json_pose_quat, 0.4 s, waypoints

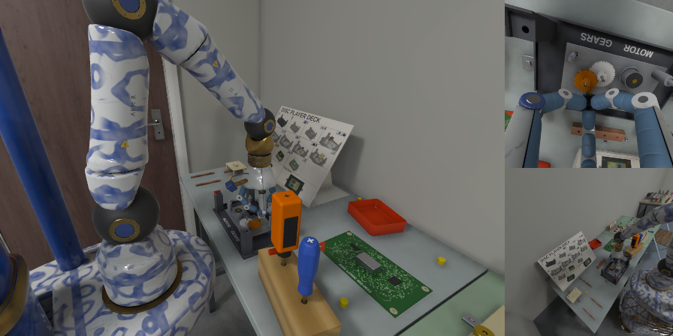R 370 -10 54, 0 1 -100, 47 88 1, 9, tips 0 -12 132, 11 6 132, -11 6 132. Base. Camera 15 -443 437, 56 73 -40, 79 -61 0
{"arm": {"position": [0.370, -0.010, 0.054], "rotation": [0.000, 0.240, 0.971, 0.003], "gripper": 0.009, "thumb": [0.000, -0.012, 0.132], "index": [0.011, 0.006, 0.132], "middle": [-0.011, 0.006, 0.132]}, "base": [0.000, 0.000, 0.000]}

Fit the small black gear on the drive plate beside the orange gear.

{"arm": {"position": [0.370, -0.009, 0.037], "rotation": [-0.002, 0.240, 0.971, 0.003], "gripper": 0.000, "thumb": [0.000, -0.008, 0.130], "index": [0.004, 0.004, 0.128], "middle": [-0.005, 0.002, 0.128]}}
